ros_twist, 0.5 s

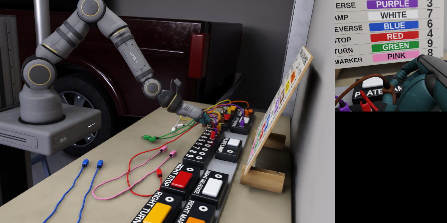R 579 192 102, 40 62 -68, 86 -50 6, 3, tips 14 28 90, 15 50 92, 5 37 53. Base. Camera 780 -757 432, -32 90 -29, 93 35 6

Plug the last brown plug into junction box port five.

twist: {linear: {x: 0.004, y: -0.006, z: -0.035}, angular: {x: 0.06, y: 0.01, z: -0.02}}
gripper: {position: 0.000}
thumb: {thumb_x: 0.000, thumb_y: 0.000, thumb_z: 0.000}
index: {index_x: 0.000, index_y: 0.000, index_z: 0.000}
middle: {middle_x: 0.000, middle_y: 0.000, middle_z: 0.000}
cmd_vel: {linear: {x: 0.000, y: 0.000}, angular: {z: 0.000}}
